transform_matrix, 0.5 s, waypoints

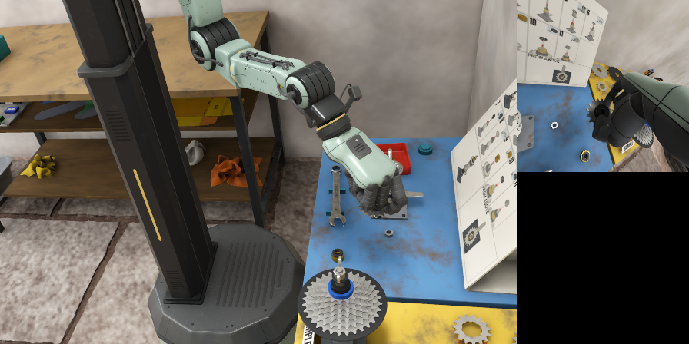R 507 -422 968, 3 -3 -100, 72 -69 5, 13, tips 23 36 129, 23 82 130, 8 54 76, -14 51 68. Base. Camera 491 -1179 1679, -20 76 -62, 98 14 -14
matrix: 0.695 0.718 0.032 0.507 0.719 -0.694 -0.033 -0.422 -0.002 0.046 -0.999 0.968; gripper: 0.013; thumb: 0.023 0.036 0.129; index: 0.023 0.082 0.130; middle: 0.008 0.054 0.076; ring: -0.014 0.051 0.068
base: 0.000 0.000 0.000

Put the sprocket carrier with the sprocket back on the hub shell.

matrix: 0.575 0.818 0.010 0.528 0.818 -0.575 -0.007 -0.324 0.000 0.012 -1.000 1.015; gripper: 0.000; thumb: 0.024 0.052 0.121; index: 0.026 0.066 0.123
